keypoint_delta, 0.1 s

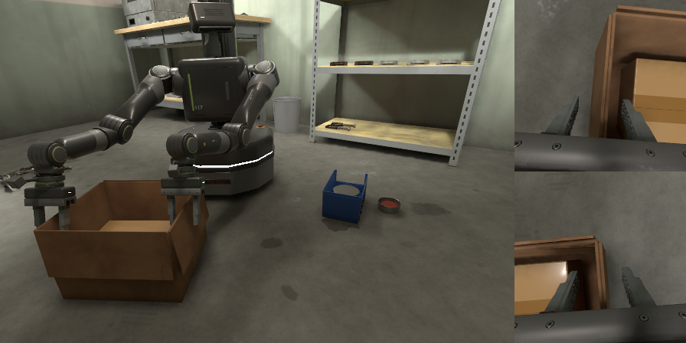R -571 418 616, -2 94 -34, -100 0 8, 56. L -220 417 646, -2 94 -34, -100 0 7, 56. Camera 616, -2 39 92, 100 4 0

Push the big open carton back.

R500502499501500499501500499 L501503500499500499499500499
